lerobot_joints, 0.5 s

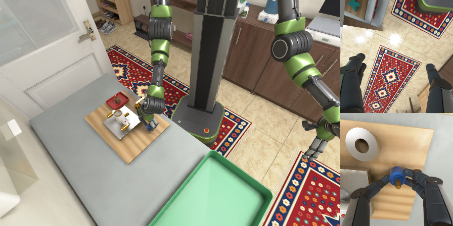R joints -17 34 32 -36 -86 -55, 585 -138 47, 0 0 -100, 15 99 0, 26, tips 0 -21 144, 12 22 146, -12 22 146. L joints 41 33 50 -27 -113 -45, 442 594 139, 0 0 -100, -100 0 0, 126, tips 0 75 145, 12 -74 147, -12 -74 147. Torso joints 773. Base. Camera 973 209 828, -53 -28 -80, -41 91 -5
{"right_j1.pos": -16.6, "right_j2.pos": 33.5, "right_j3.pos": 31.7, "right_j4.pos": -35.9, "right_j5.pos": -85.5, "right_j6.pos": -55.4, "right_grip.pos": 21, "right_thumb_x.pos": 0.0, "right_thumb_y.pos": -20.8, "right_thumb_z.pos": 144.3, "right_index_x.pos": 11.5, "right_index_y.pos": 22.2, "right_index_z.pos": 146.0, "right_middle_x.pos": -11.5, "right_middle_y.pos": 22.1, "right_middle_z.pos": 146.3, "left_j1.pos": 40.8, "left_j2.pos": 32.5, "left_j3.pos": 50.2, "left_j4.pos": -27.0, "left_j5.pos": -112.6, "left_j6.pos": -44.6, "left_grip.pos": 100, "left_thumb_x.pos": 0.0, "left_thumb_y.pos": 75.2, "left_thumb_z.pos": 145.4, "left_index_x.pos": 11.5, "left_index_y.pos": -74.1, "left_index_z.pos": 146.5, "left_middle_x.pos": -11.5, "left_middle_y.pos": -74.1, "left_middle_z.pos": 146.5, "t1.pos": 773.1, "forward.pos": 0.0, "left.pos": 0.0, "turn_left.pos": 0.0}

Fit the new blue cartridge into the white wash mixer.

{"right_j1.pos": -13.9, "right_j2.pos": 27.7, "right_j3.pos": 49.7, "right_j4.pos": -36.2, "right_j5.pos": -95.2, "right_j6.pos": -63.1, "right_grip.pos": 9, "right_thumb_x.pos": 0.0, "right_thumb_y.pos": -10.8, "right_thumb_z.pos": 141.3, "right_index_x.pos": 11.5, "right_index_y.pos": 12.6, "right_index_z.pos": 143.2, "right_middle_x.pos": -11.5, "right_middle_y.pos": 11.1, "right_middle_z.pos": 143.3, "left_j1.pos": 40.8, "left_j2.pos": 32.4, "left_j3.pos": 50.4, "left_j4.pos": -27.0, "left_j5.pos": -112.7, "left_j6.pos": -44.7, "left_grip.pos": 100, "left_thumb_x.pos": 0.0, "left_thumb_y.pos": 75.2, "left_thumb_z.pos": 145.4, "left_index_x.pos": 11.5, "left_index_y.pos": -74.1, "left_index_z.pos": 146.5, "left_middle_x.pos": -11.5, "left_middle_y.pos": -74.1, "left_middle_z.pos": 146.5, "t1.pos": 773.2, "forward.pos": -0.1, "left.pos": 0.0, "turn_left.pos": 0.0}
